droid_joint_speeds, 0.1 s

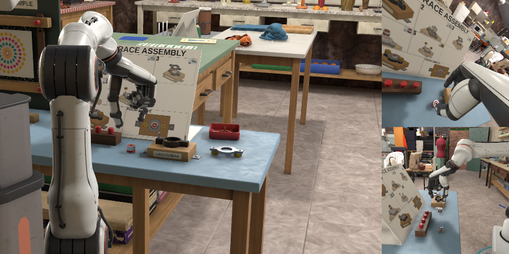R joints -35 -9 101 -52 75 35, 523 220 899, 2 -1 -100, 97 -23 2, 35, tips 21 27 177, 22 106 178, 9 62 105, -14 57 93, -30 55 84. Torso joints 187. Base. Camera -699 -725 1334, 82 50 -29, 53 -85 3

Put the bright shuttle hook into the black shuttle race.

[-0.55, 0.15, -0.13, -0.35, 0.43, 0.44, 0.74, 0.000, 0.000, 0.000, 0.000, 0.000, 0.000, 0.000, 0.000, 0.000, 0.000, 0.000, 0.000, 0.000, 0.000, 0.000, 0.000, 0.000, 0.000, 0.00]
